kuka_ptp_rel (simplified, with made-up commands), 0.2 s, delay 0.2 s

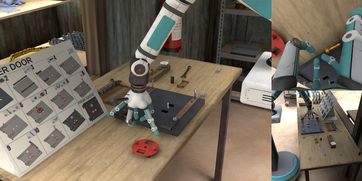R joints -27 46 104 -5 26 121, 547 236 34, 9 0 -100, 0 -100 0, 28, tips 0 -22 133, 111 -36 131, 13 18 133, -13 18 132, -111 -36 131. Torso joints 788. Base. Camera -25 1143 704, 48 -76 -44, -85 -52 -3

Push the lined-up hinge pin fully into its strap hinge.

PTP_REL {A1 0.63, A2 1.31, A3 -2.73, A4 0.33, A5 1.41, A6 -0.98}
GRIP(27.9)
